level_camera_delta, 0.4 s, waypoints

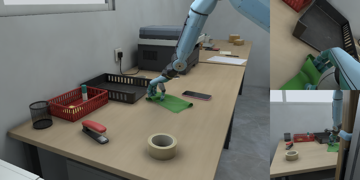R 103 468 1145, -1 100 0, -83 0 55, 46, tips 16 16 124, 21 77 125, 4 77 125, -12 72 122, -28 74 109. Camera 483, -1 35 94, 100 2 0

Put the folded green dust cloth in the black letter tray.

R503503500500500500492t500508500i500495500m500498500r500499500l500501500
